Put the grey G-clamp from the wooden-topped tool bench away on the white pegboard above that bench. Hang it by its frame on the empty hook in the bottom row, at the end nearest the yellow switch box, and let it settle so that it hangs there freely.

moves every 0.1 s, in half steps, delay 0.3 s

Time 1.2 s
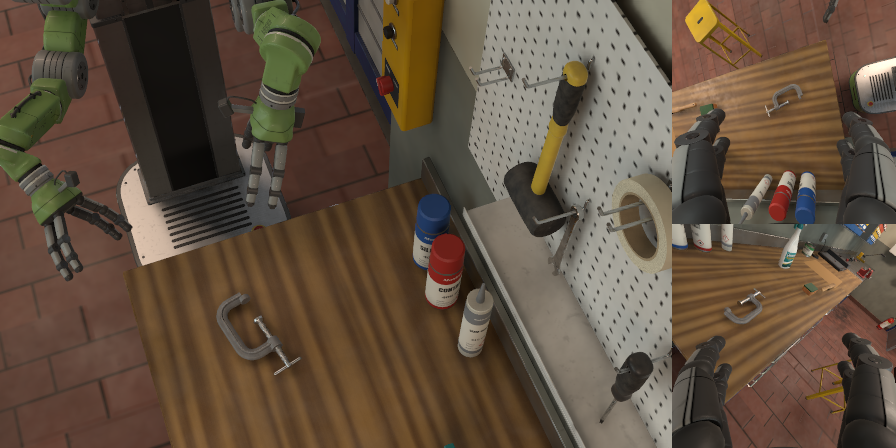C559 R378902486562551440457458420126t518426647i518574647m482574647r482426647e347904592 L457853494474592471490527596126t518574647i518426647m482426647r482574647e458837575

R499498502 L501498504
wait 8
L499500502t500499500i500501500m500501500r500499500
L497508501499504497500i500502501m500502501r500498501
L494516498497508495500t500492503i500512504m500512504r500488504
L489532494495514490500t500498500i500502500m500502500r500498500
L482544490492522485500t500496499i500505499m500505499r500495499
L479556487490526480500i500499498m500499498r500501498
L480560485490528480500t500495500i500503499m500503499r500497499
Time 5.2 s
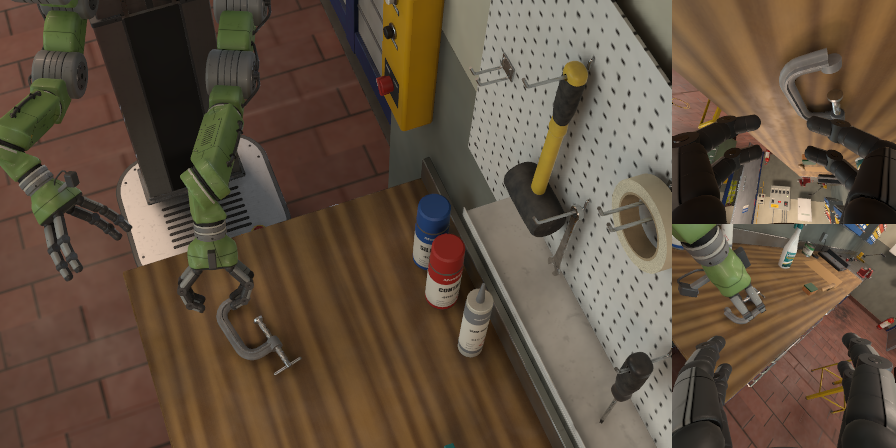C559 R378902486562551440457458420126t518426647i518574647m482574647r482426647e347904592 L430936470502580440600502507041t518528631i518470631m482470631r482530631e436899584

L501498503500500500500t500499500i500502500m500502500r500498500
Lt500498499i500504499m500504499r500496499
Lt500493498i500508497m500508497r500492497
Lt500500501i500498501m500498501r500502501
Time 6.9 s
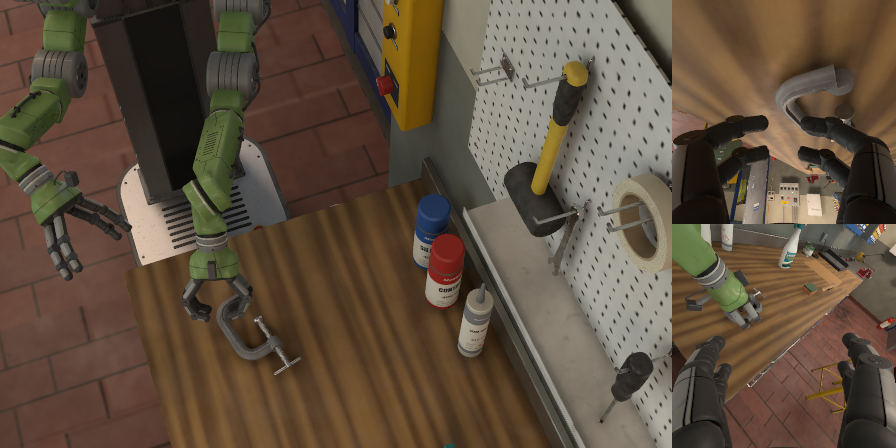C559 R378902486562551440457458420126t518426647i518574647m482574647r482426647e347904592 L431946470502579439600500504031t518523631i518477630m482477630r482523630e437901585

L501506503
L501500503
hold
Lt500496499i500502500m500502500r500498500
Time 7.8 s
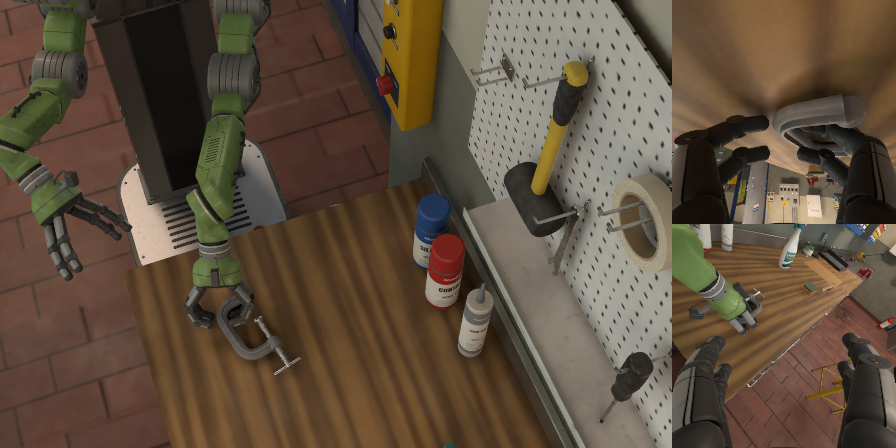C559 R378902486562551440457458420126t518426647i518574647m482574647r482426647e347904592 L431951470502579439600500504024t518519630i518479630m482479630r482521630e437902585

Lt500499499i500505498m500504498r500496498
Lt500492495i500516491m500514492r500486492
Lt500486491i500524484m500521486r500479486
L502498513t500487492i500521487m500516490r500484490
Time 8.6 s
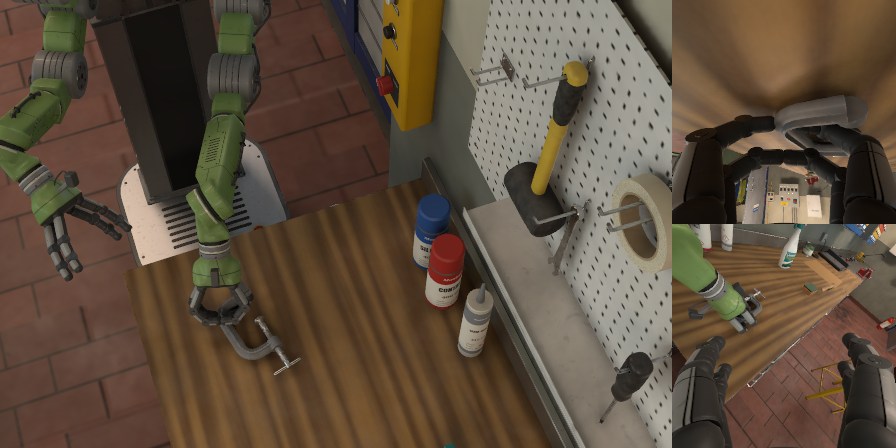C559 R378902486562551440457458420126t518426647i518574647m482574647r482426647e347904592 L431951471502579439600500504016t518517630i518485629m482493625r482507625e437904588

L504498582t500494497i500507498m500499501r500501501
L503500579500498500500t500496497i500506498m500497501r500503501
L503500573t500496498i500505498m500496502r500504502
L502500556t500497498i500504499r500504502
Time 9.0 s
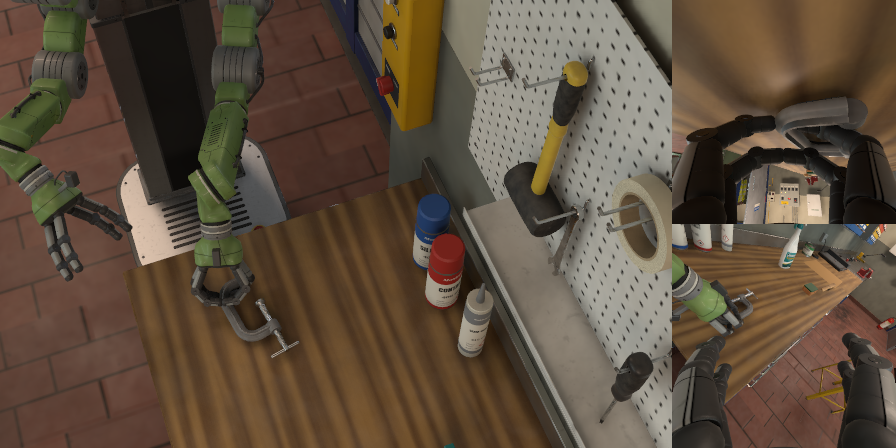C559 R378902486562551440457458420126t518426647i518574647m482574647r482426647e347904592 L431951485502579438600500504017t518517631i518484631m482493627r482506627e438911602

L501500536t500497498i500503499r500502501
L501500517t500499499i500501499m500501499r500499499
Lt500500499i500499500
L501500503t500501500m500500499r500499499
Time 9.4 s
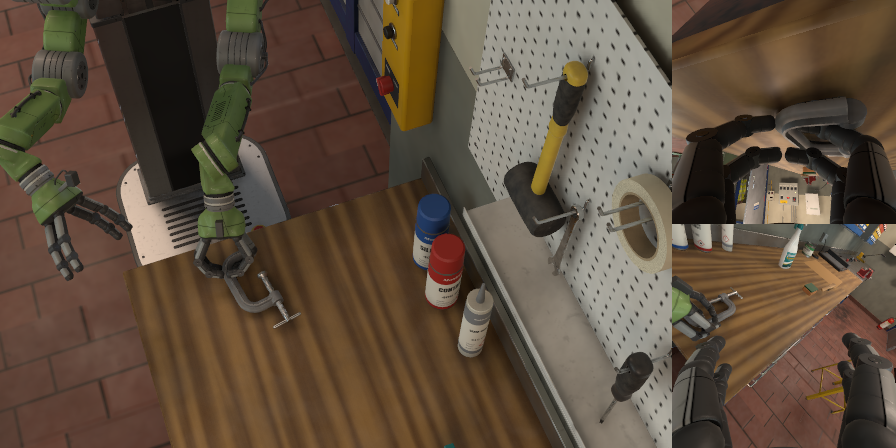C559 R378902486562551440457458420126t518426647i518574647m482574647r482426647e347904592 L432951498502579438600500504018t518518632i518484631m482490629r482510629e439914613

Lt500502500i500498500m500499500r500501500
Lt500503500i500498500m500497500r500503500
Lt500505500i500494500m500492501r500508501
Lt500504499m500490501r500510501
Lt500502499i500497500m500491502r500509502
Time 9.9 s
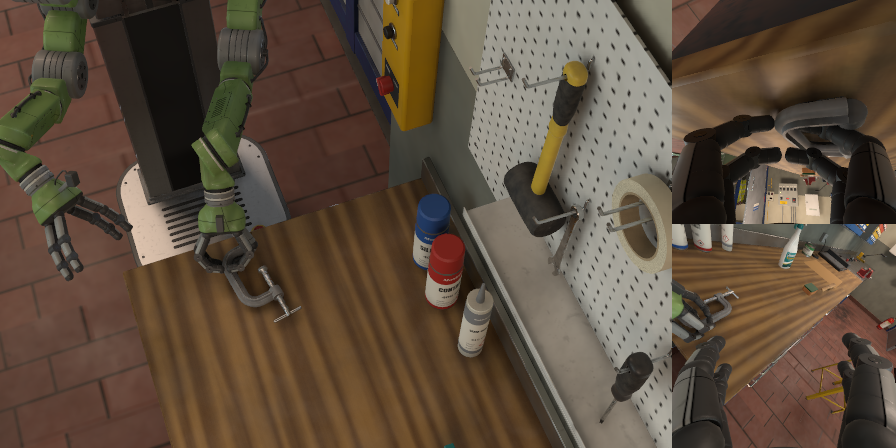C559 R378902486562551440457458420126t518426647i518574647m482574647r482426647e347904592 L432951500503579439600500504022t518520632i518482631m482490628r482510628e439915614

Lt500499499
Lr500503501
Lt500498500
L501496503t500500501i500499499m500498500r500502500
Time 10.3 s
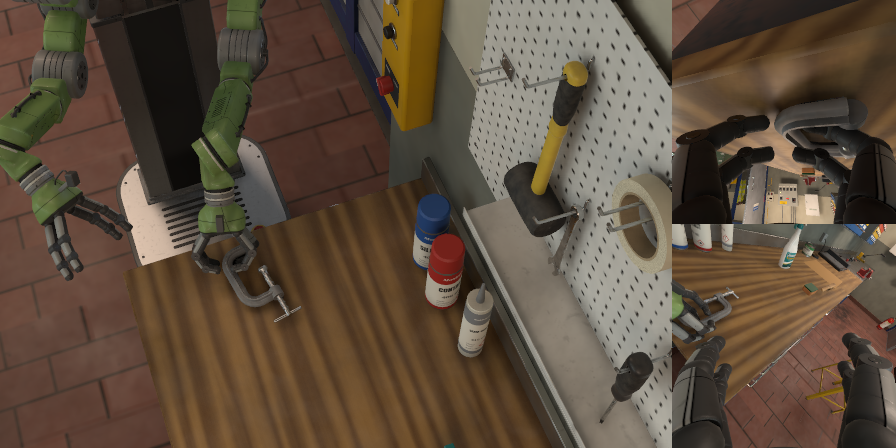C559 R378902486562551440457458420126t518426647i518574647m482574647r482426647e347904592 L432951500503579439600500504031t518524631i518477631m482480630r482519630e439915614

L501482503t500501500
L501468503m500498501r500502501
L504462495510494501500i500499500r500502500
L507466485521488505500
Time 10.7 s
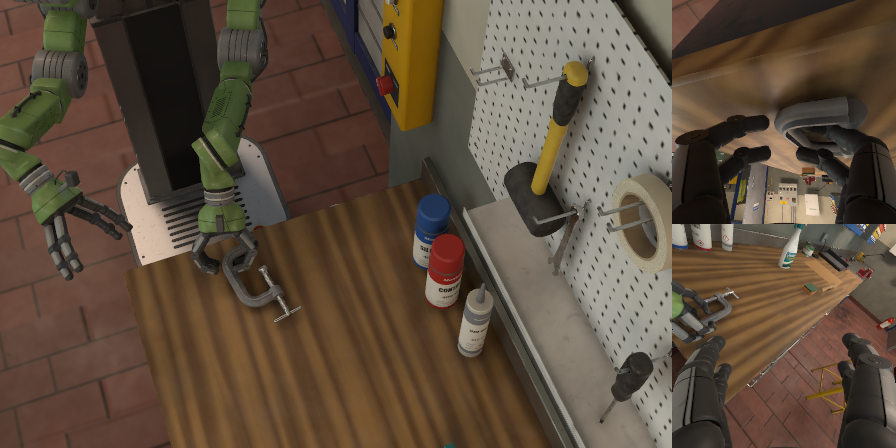C559 R378902486562551440457458420126t518426647i518574647m482574647r482426647e347904592 L432950500503579439600500504030t518523631i518477630m482478630r482522630e439914614

L507476479527484507500m500499500r500501500
L510490478532482506500
L510498478532482506500
L510498478532482506500
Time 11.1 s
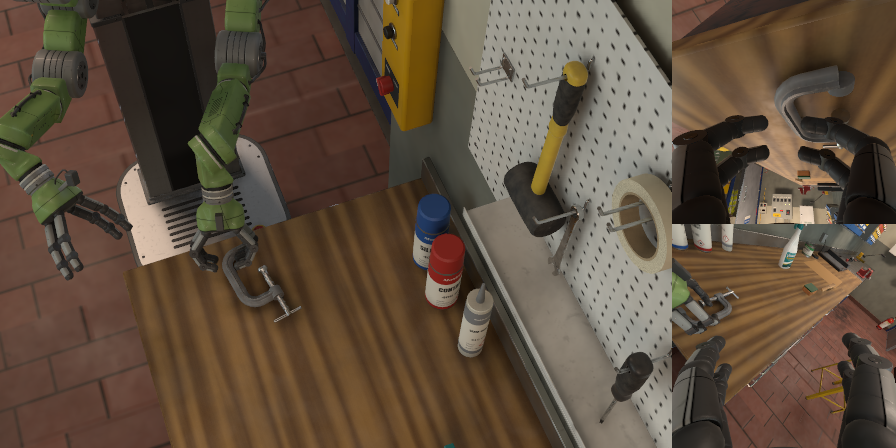C559 R378902486562551440457458420126t518426647i518574647m482574647r482426647e347904592 L433943497505586449599502512031t518524630i518476630m482477631r482524630e438908603

L511498480532482506500
L511496479532482506500t500499500m500501500r500499500
L511498479530482506500i500501500
L511498479528484505500
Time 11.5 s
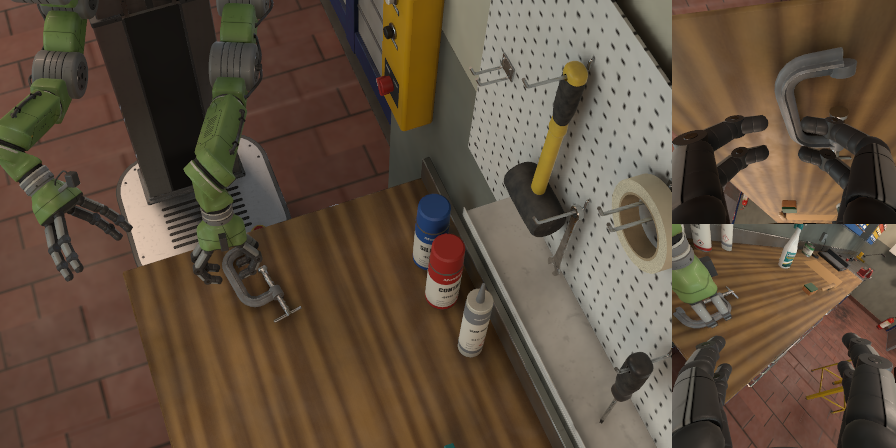C559 R378902486562551440457458420126t518426647i518574647m482574647r482426647e347904592 L435944492506596472597501526032t518524630i518476630m482476631r482524631e438895586

L509496486521488505500
L505494491513492504500
L503496499506496502500
hold
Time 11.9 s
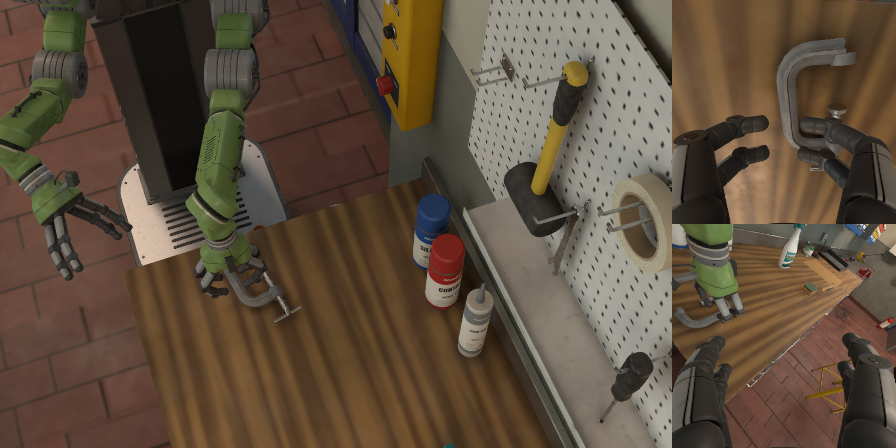C559 R378902486562551440457458420126t518426647i518574647m482574647r482426647e347904593 L437944488505600493593498537030t518523630i518477630m482477631r482523630e438881570

hold
L501496503
hold
L503498503500496500500
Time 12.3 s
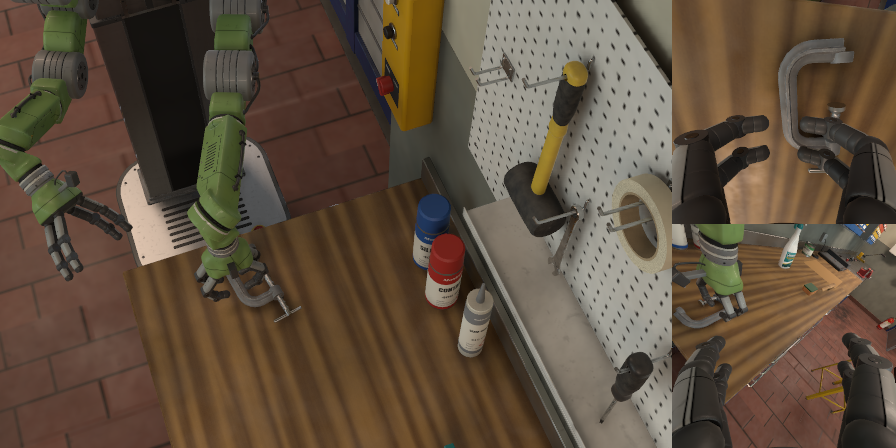C559 R378902486562551440457458420126t518426647i518574647m482574647r482426647e347904593 L437944488504600496592498538030t518523630i518477630m482477631r482523630e438878568

L506500506500492500500
L510506508497488501500
L511512510497484501500
L508522509
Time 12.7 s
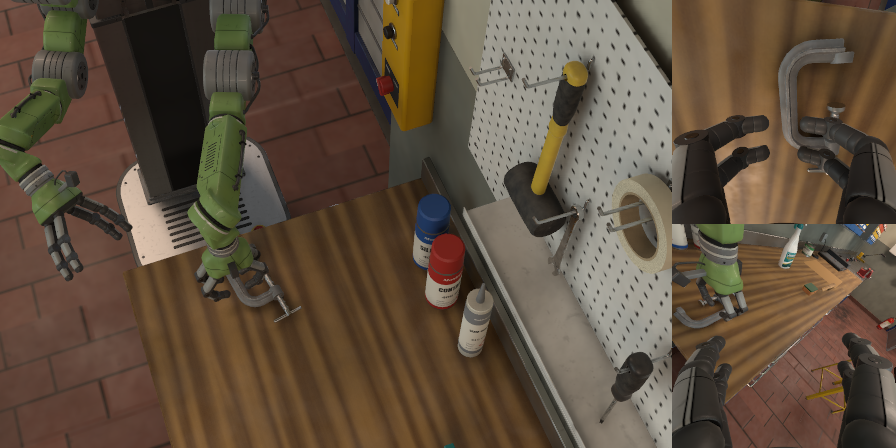C559 R378902486562551440457458420126t518426647i518574647m482574647r482426647e347904592 L437944488504600496591498541030t518523630i518477630m482477631r482523630e439878568

L503530505500496500500
L501532504
L501528503
L501520503
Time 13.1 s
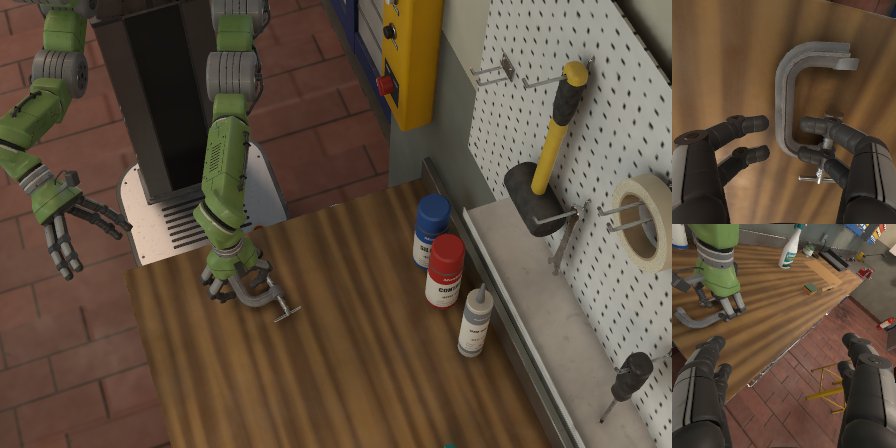C559 R378902486562551440457458420126t518426647i518574647m482574647r482426647e347904592 L439949489504600496588499547030t518523630i518477630m482477631r482523630e439882569

L501510504
hold
Lt500502501
R501498503
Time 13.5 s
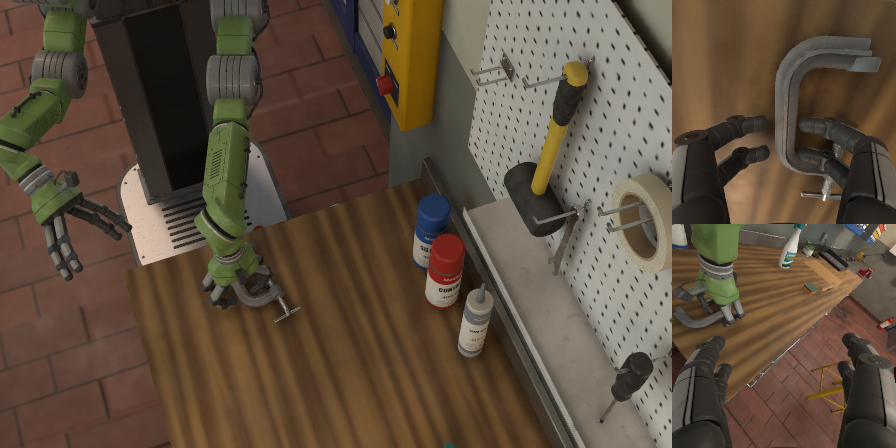C559 R378902486562551440457458420126t518426647i518574647m482574647r482426647e347904592 L439953489504600496588498548029t518522630i518477630m482477631r482523630e439883569

Lt500499500i500502500m500503500r500497500
Lt500495500i500505500m500505500r500495500
Lm500505500
Lt500499500i500505500m500505500r500498500
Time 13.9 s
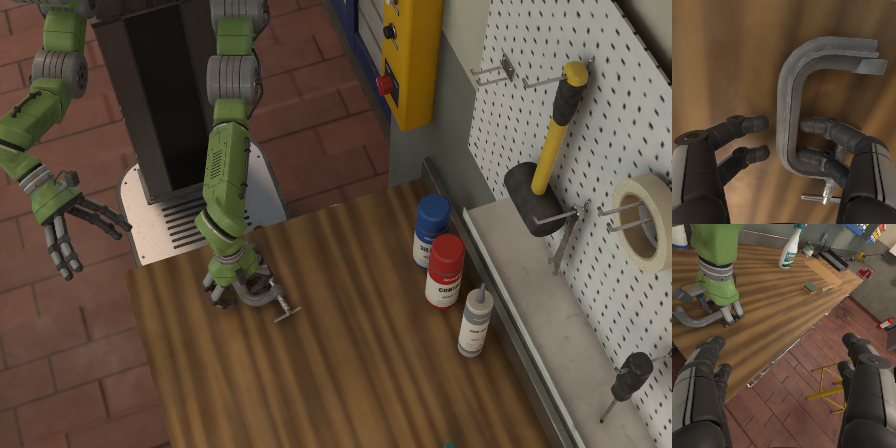C559 R378902486562551440457458420126t518426647i518574647m482574647r482426647e347904592 L439954489504600496588498548029t518523631i518477630m482477631r482523630e439884569

Lt500503500i500505500m500505500r500501500
Li500505500m500505500
R501498503 Li500505500m500505500
L501500503t500499500i500500501m500501500r500499500
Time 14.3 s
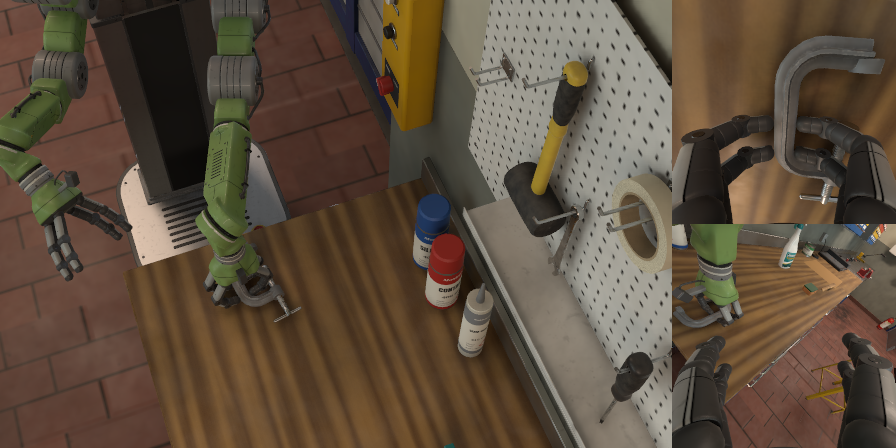C559 R378902486562551440457458420126t518426647i518574647m482574647r482426647e347904592 L439954489504600496588499548021t518520631i518483630m482483631r482519631e439884569

Lt500491497i500509495m500510494r500488495
Lt500484492i500519487m500520486r500477487
Lt500480488i500526480m500526480r500472481
Lt500482489
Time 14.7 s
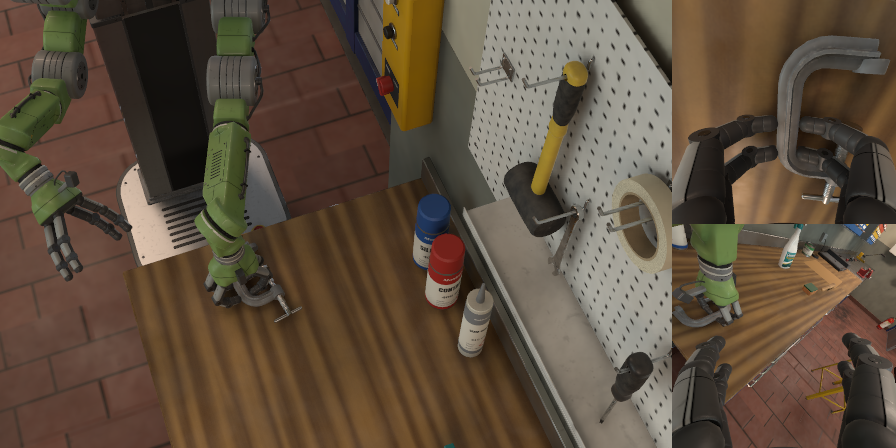C559 R378902486562551440457458420126t518426647i518574647m482574647r482426647e347904592 L439954489504600496588498548018t518520630i518486630m482486631r482520631e439884569

Lt500483490i500525482
Lm500527480
hold
L501496504
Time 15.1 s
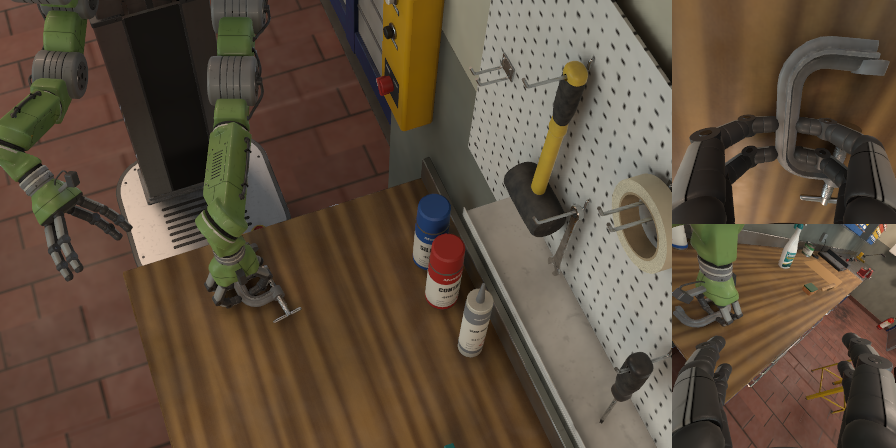C559 R378902486562551440457458420126t518426647i518574647m482574647r482426647e347904592 L439954489504600496588499548015t518518629i518487629m482486630r482519630e439884569

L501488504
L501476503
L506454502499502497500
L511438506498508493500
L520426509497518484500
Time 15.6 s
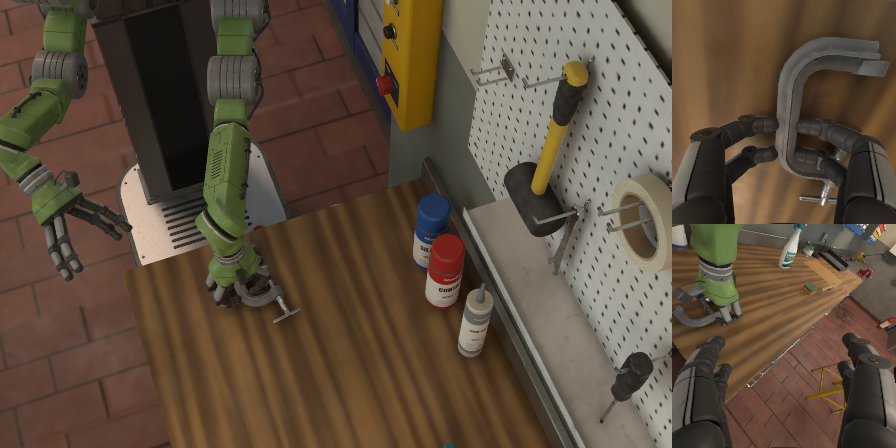C559 R378902486562551440457458420126t518426647i518574647m482574647r482426647e347904592 L439953489504600496588499548015t517518630i518488630m482486630r482518630e439883569

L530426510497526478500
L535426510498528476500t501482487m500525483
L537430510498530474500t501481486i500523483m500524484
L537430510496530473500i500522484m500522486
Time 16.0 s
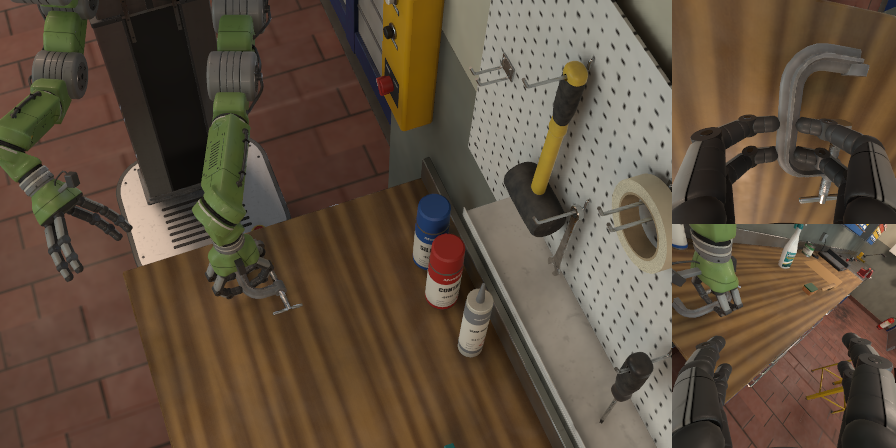C559 R378902486562551440457458420126t518426647i518574647m482574647r482426647e347904592 L442941489510599493592493540015t517519631i518488630m482487629r482518630e439881572

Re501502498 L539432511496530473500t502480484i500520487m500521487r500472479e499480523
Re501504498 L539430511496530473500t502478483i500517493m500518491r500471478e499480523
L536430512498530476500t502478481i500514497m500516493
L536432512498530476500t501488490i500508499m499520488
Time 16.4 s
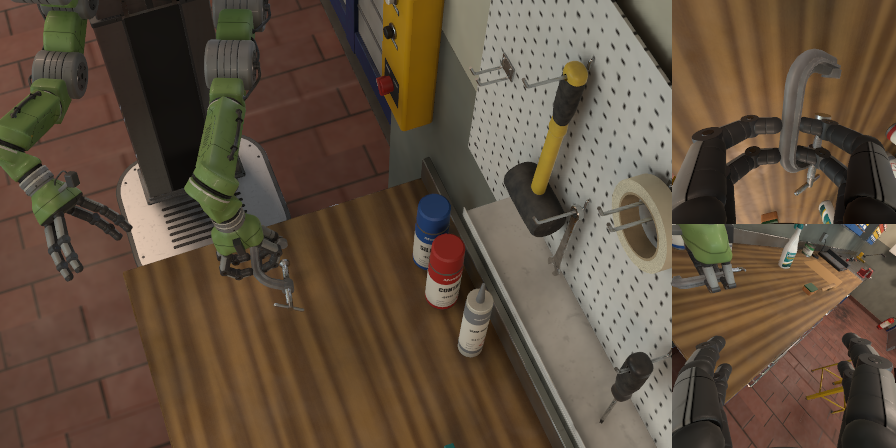C559 R378902486562551440457458420126t518426647i518574647m482574647r482426647e347904592 L450927491525596486595478520013t516521633i518492624m482491625r482519632e439877577

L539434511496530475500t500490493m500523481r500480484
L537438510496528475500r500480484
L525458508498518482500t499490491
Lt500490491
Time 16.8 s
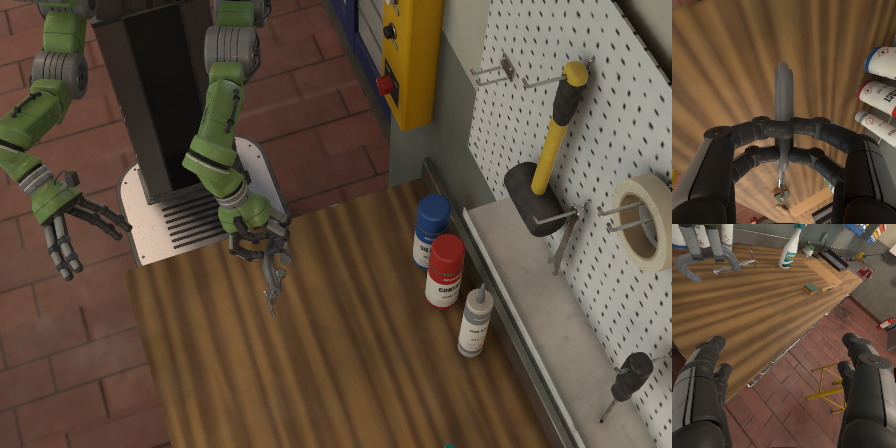C559 R378902486562551440457458420126t518426647i518574647m482574647r482426647e347905592 L458913492537590477592461499000t519511628i518501618m482489631r482512629e439876583

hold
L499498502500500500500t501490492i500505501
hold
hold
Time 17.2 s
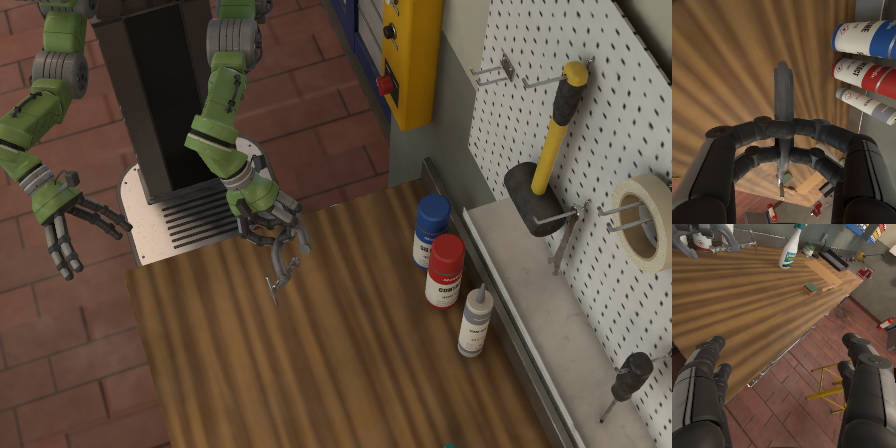C559 R378902486562551440457458420126t518426647i518574647m482574647r482426647e347905592 L463906493543585471587453490000t518512628i518503618m482489630r482513629e439875585

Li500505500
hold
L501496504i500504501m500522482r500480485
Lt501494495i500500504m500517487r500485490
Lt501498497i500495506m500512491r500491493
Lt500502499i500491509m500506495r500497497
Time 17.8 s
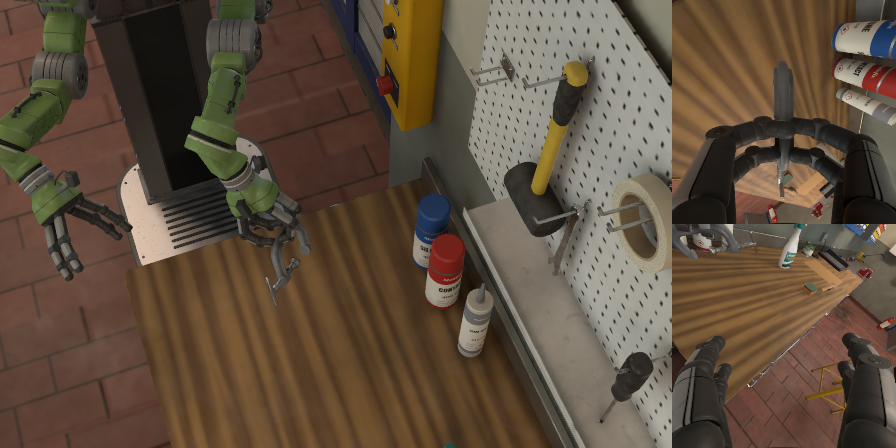C559 R378902486562551440457458420126t518426647i518574647m482574647r482426647e347905592 L463906493543586471587453490000t518511628i518502619m482489630r482513629e439875585

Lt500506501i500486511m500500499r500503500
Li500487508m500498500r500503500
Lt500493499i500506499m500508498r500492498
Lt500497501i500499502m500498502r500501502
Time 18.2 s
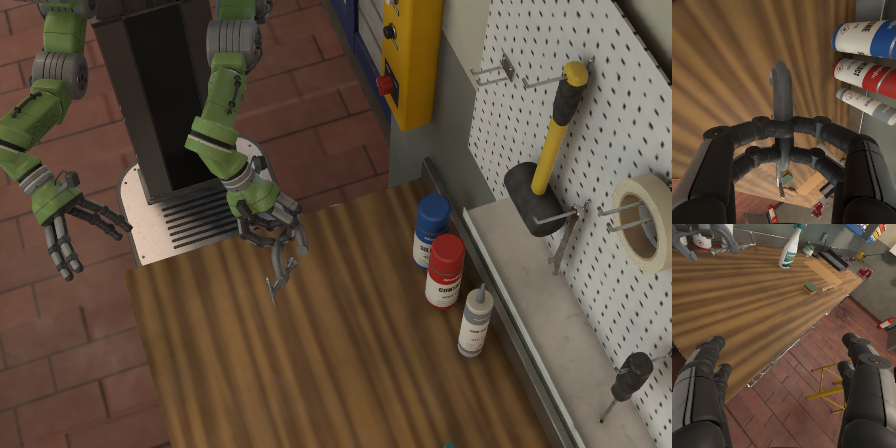C559 R378902486562551440457458420126t518426647i518574647m482574647r482426647e347905592 L463906492543585471587453490000t518513628i518497624m482492628r482512628e439875585

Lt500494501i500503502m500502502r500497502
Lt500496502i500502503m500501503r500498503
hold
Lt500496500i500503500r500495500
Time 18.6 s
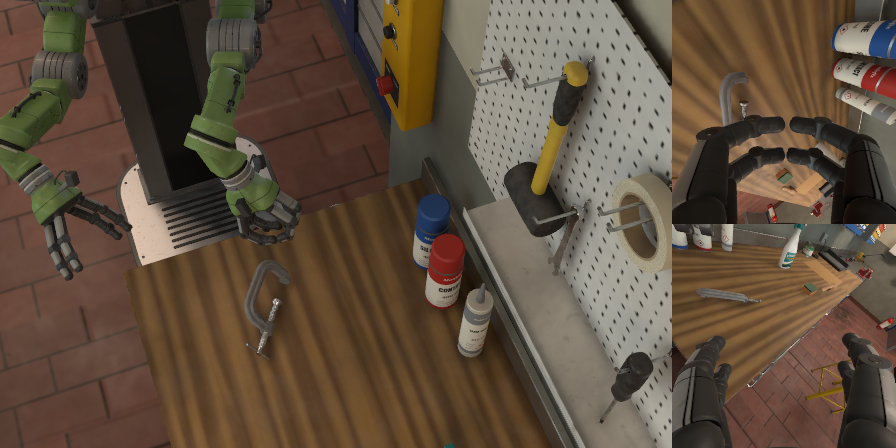C559 R378902486562551440457458420126t518426647i518574647m482574647r482426647e347905592 L463906493543585471587452490002t519511629i518493629m482494628r482511629e439875585

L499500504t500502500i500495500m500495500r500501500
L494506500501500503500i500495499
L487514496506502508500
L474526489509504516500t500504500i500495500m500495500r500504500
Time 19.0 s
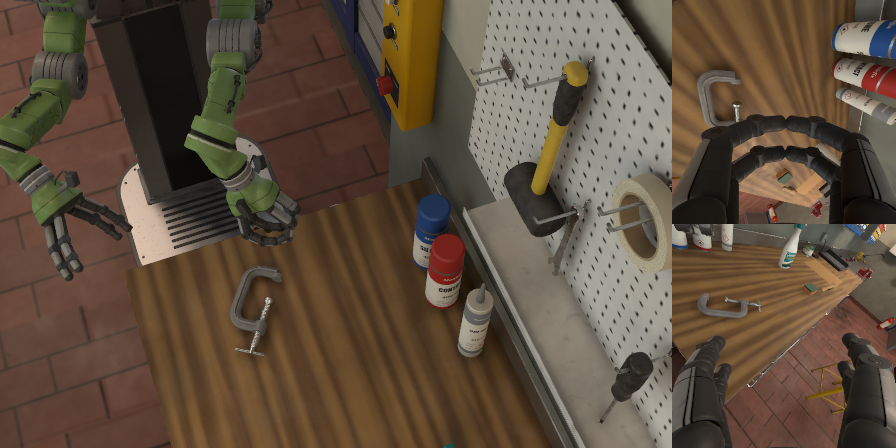C559 R378902486562551440457458420126t518426647i518574647m482574647r482426647e347905592 L463906493543585471587453490000t519508631i518494631m482494631r482508631e439875585

L463536483512506521500m500497500
L455544478514506526500t500505500i500495500m500495500r500505500
Re501498498 L449550475516506528500t500502500i500497500m500497500r500503500e504494451
L447554476515506530500t500504500i500495500m500495500r500505500
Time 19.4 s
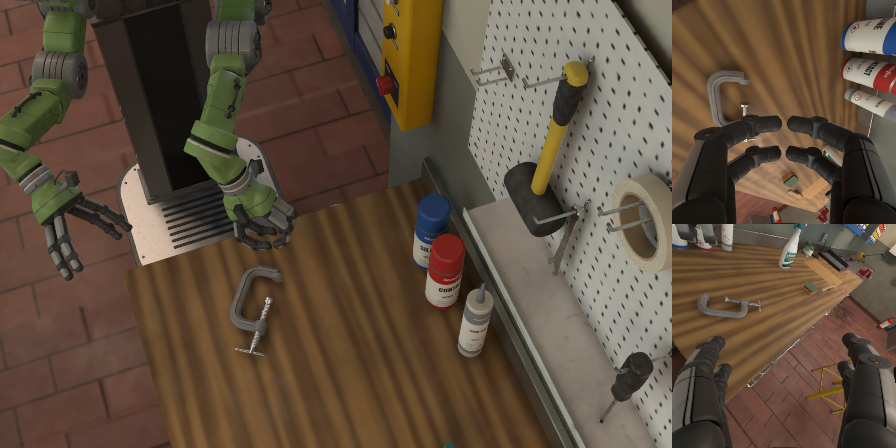C559 R378902486562551440457458420126t518426647i518574647m482574647r482426647e347905592 L458911491536590475591460486007t519512631i518489631m482488631r482511631e439874580

L449552476515508530500t500502500i500498500m500497500r500503500
L454544480514508528500t500505500i500495500m500495500r500505500
L461536483511506523500t500502500i500498500m500498500r500502500
L474526489508504515500t500506500i500494500m500495500r500506500
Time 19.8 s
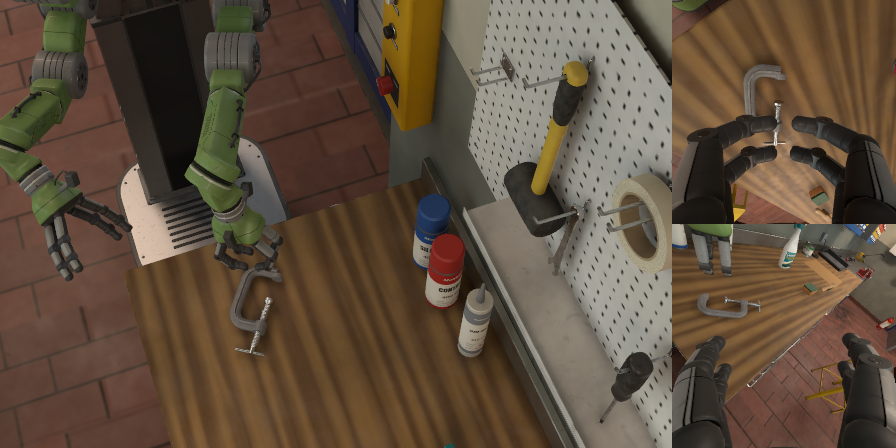C559 R378902486562551440457458420126t518426647i518574647m482574647r482426647e347904592 L447922485516598486596481478016t519516631i518484631m482484631r482516631e440871570

L485514495503502509500m500496500
hold
hold
hold
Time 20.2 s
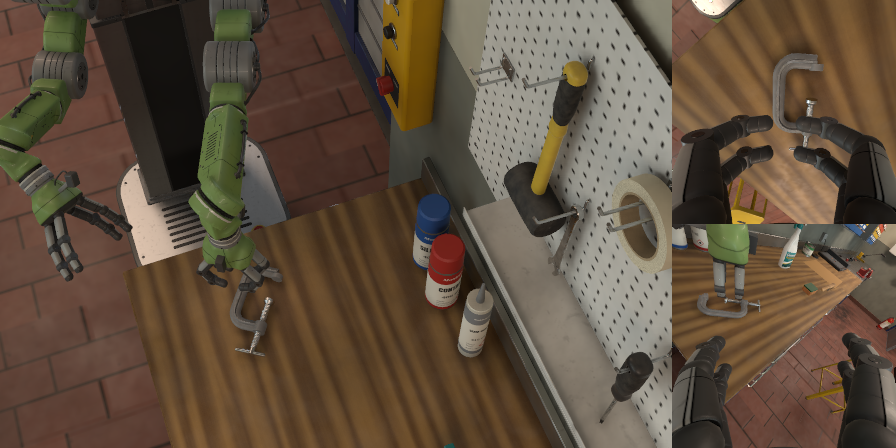C559 R378902486562551440457458420126t518426647i518574647m482574647r482426647e347904592 L439930482502600494596497474025t519521631i518480631m482480631r482521631e440867563

hold
R501500503e501498496 L501502504e501510498
R501512503e501498496 L501512504e501522496
R501528503e499534496 L501528504e501532496
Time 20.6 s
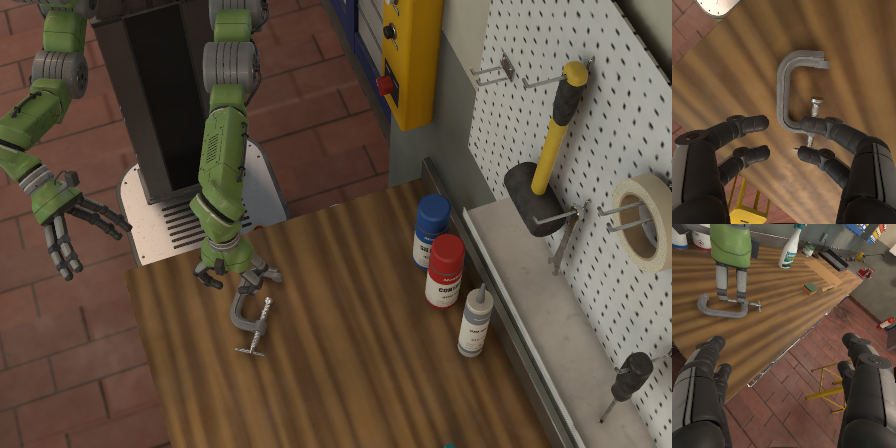C559 R378902486562551440457458420126t518426647i518574647m482574647r482426647e347904592 L438930482501600494596498474030t519523631i518477631m482477631r482523631e440867563

R501540503e500552494 L501542504e501540496
R501546503e499552496 L501546503e501546496
R501540503e499544496 L501540503e501542496
R501530504e499534496 L501528504e501532498
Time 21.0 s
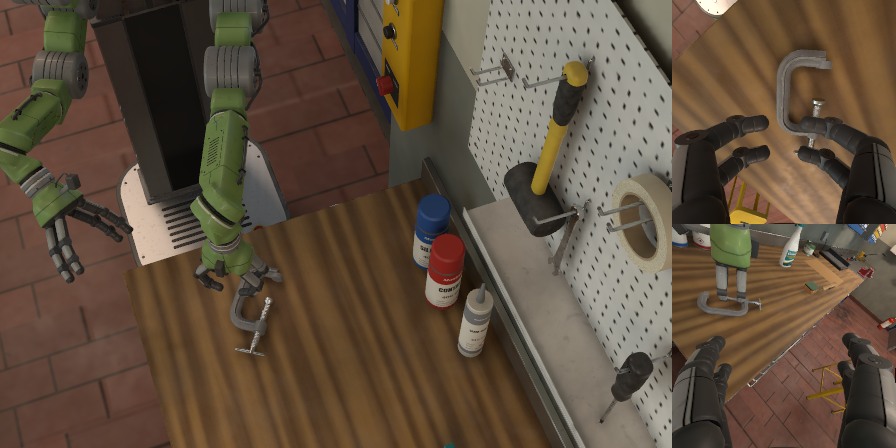C559 R378907486562551440457458420126t518426647i518574647m482574647r482426647e347910592 L438935482501600494596498474030t519523631i518477631m482477631r482523631e440874563

L501512504
hold
R501498503
hold
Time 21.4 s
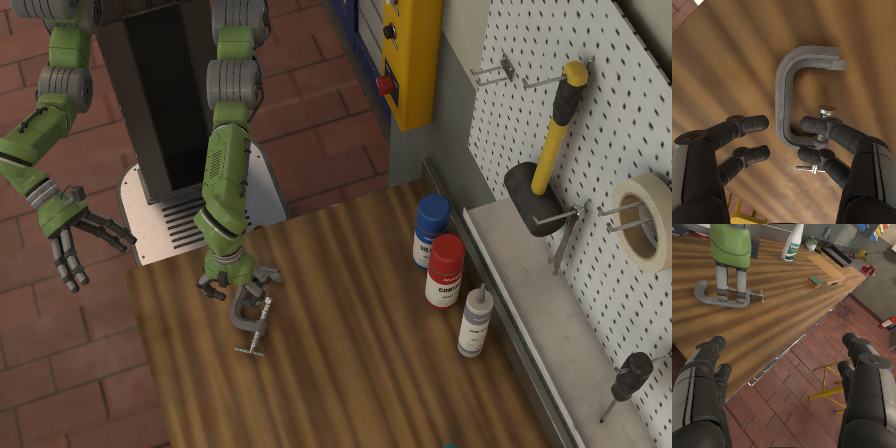C559 R378915486562551440457458420126t518426647i518574647m482574647r482426647e347917592 L438943482501600494596498474030t519523631i518477631m482477631r482523631e440881563

hold
L501506504
L501516504
L501530504
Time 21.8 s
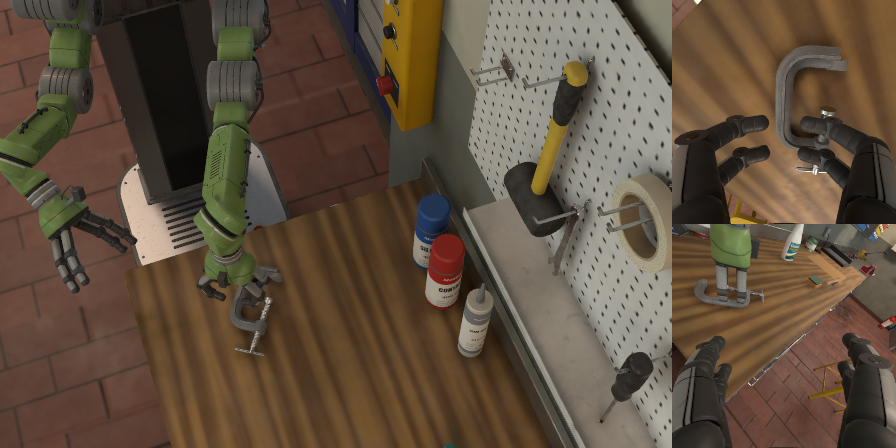C559 R378914486562551440457458420126t518426647i518574647m482574647r482426647e347917592 L438943482501600494596498474030t519523631i518477631m482477631r482523631e440881563

L501538503501502503500
L501538503
L503532503
L501522504
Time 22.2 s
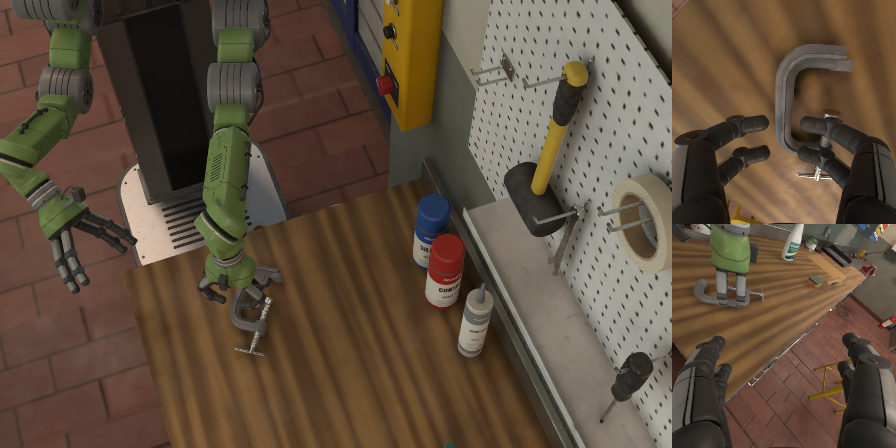C559 R378915486562551440457458420126t518426647i518574647m482574647r482426647e347917592 L438947482501600494596498473030t519523631i518477631m482477631r482523631e440883563

L503514505
L503506505
hold
hold
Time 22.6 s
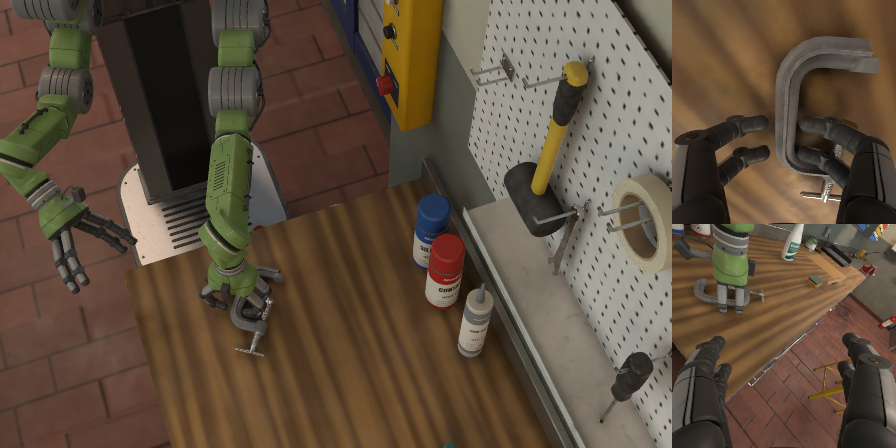C559 R378915486562551440457458420126t518426647i518574647m482574647r482426647e347917592 L438954482500600495596499473029t519522631i518477631m482477631r482523631e440885562

Lt500495500i500503500m500503500r500497500
Lt500493500i500505500m500505500r500494500
Lt500498500i500505500m500505500
Lt500501500i500505500m500505500r500494500
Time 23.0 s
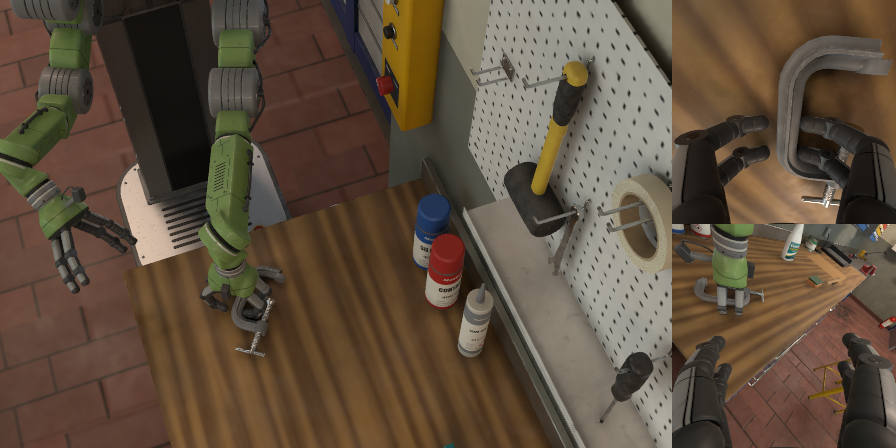C559 R378915486562551440457458420126t518426647i518574647m482574647r482426647e347917592 L438954482500600495596499473030t519522631i518477631m482477631r482523631e440885562

Li500505500m500505500r500499500
Li500505500m500505500r500500499
Li500506500m500500499
Lt500493496i500510494m500510494r500487493
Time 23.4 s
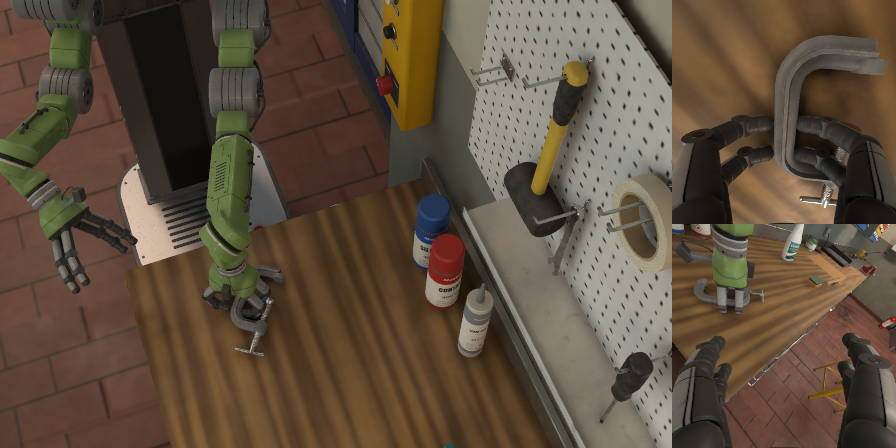C559 R378915486562551440457458420126t518426647i518574647m482574647r482426647e347917592 L438954482500600495596499473021t519519631i518483631m482483631r482519632e440885563

Lt500485491i500519487m500520487r500476486
Lt500480487i500525479m500526481r500469479
Lt500482489i500525481m500525483r500471481
Li500525482r500473482
Lr500473483
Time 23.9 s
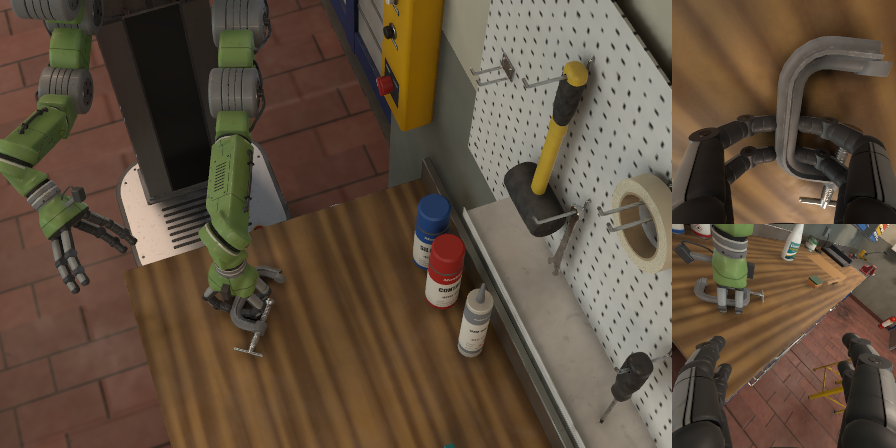C559 R378915486562551440457458420126t518426647i518574647m482574647r482426647e347917592 L438955482500600495596499473016t519518630i518486630m482486629r482518630e440885563

hold
hold
hold
hold
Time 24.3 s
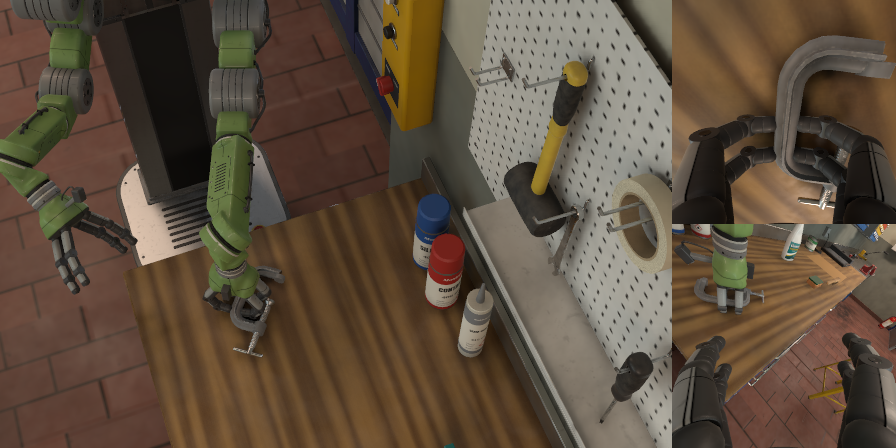C559 R378915486562551440457458420126t518426647i518574647m482574647r482426647e347917592 L438955482499600495596499473015t519517629i518486629m482485629r482517630e440886563

L501492504
hold
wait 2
R501492504 L500490506
R501480504e501484498 L500478506e498482499
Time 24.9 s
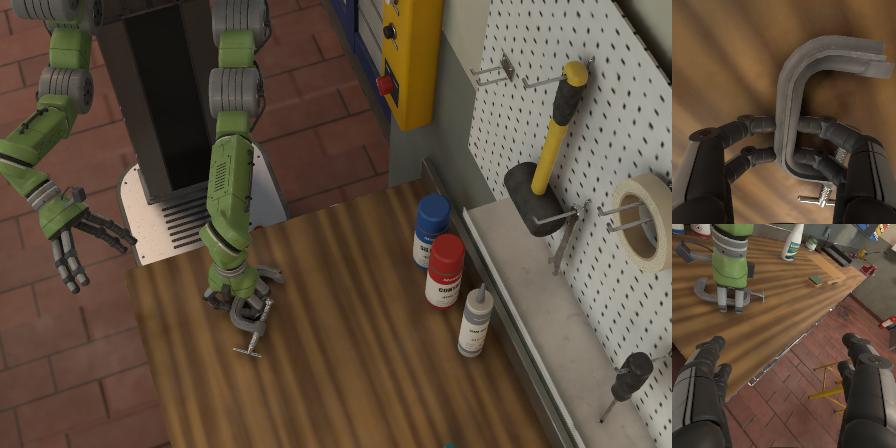C559 R378915486562551440457458420126t518426647i518574647m482574647r482426647e347917592 L438954482499600495596499473015t519517629i518486629m482485629r482517630e440885563

R501466504e501468498 L501464504e499464497
R501460504e501460498 L503456505e499456497
R501470504e501470498 L502466507e501464498
R501484503 L503478505t499482488i500524484m500525484r500473481
L501490504499500497500
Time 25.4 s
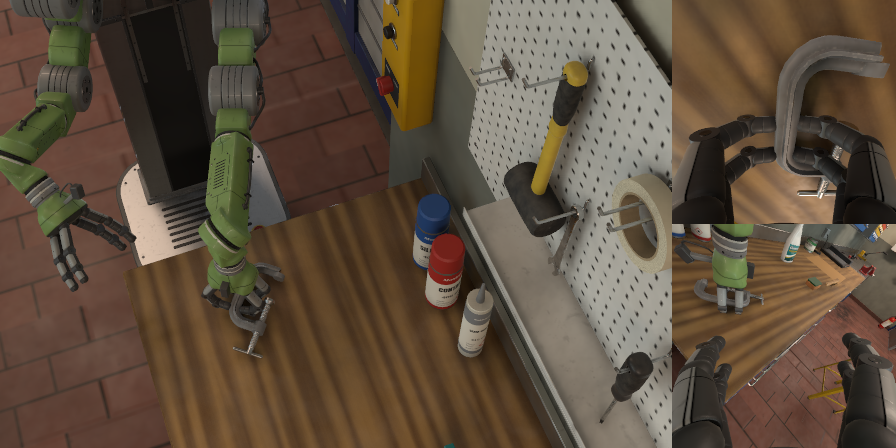C559 R378910486562551440457458420126t518426647i518574647m482574647r482426647e347912592 L438949482499600495596499473015t519518630i518487628m482485629r482517631e440880563

hold
hold
Li500523485m500525485
hold
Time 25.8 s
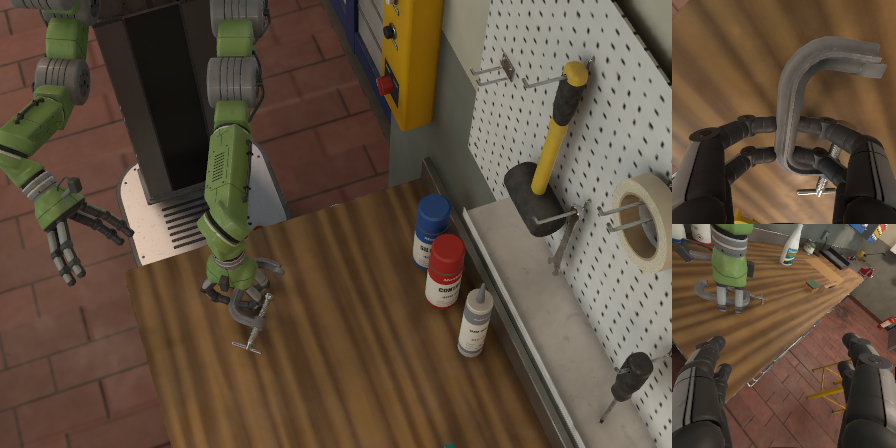C559 R378907486562551440457458420126t518426647i518574647m482574647r482426647e347910592 L438946482500600495596499473015t517518630i518487628m482485629r482516631e440878563

L501492504
L501486504
L501478504
L503470505
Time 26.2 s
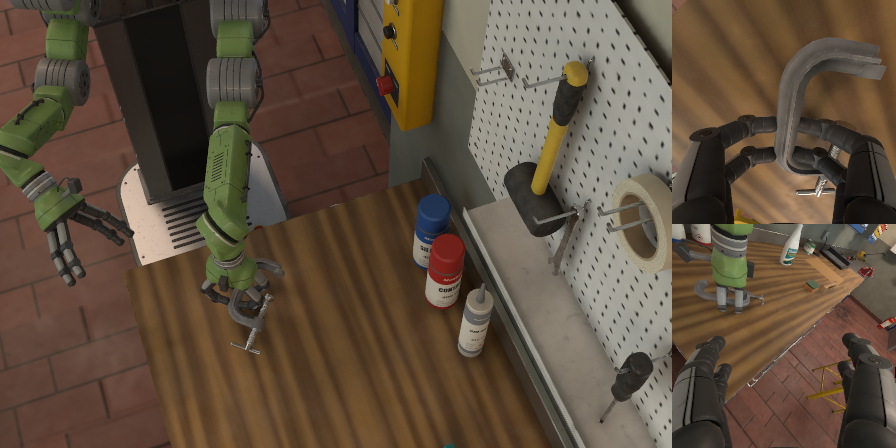C559 R378907486562551440457458420126t518426647i518574647m482574647r482426647e347910592 L438946482500600495596499473015t517518630i518487628m482485629r482516631e440878563

R501498504 L504460506499502497500
L510450508498504493500
L520442511494510487500t501481486i500522486r500473480
L531436515490516480500
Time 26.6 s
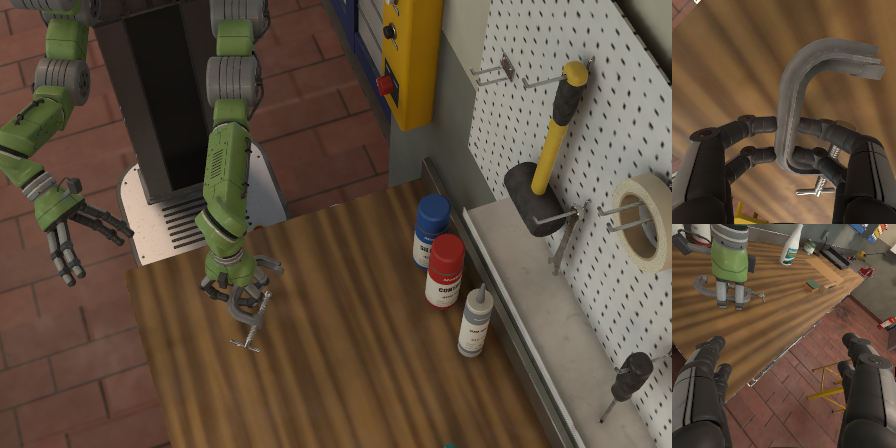C559 R378907485562551440457458420126t518426647i518574647m482574647r482426647e347910592 L438941482500600494596498472015t517518630i518487628m482485629r482516631e440877563

L539430517487520475500
L542422518486522472500
L547420518485522470500
L547420518486522468500
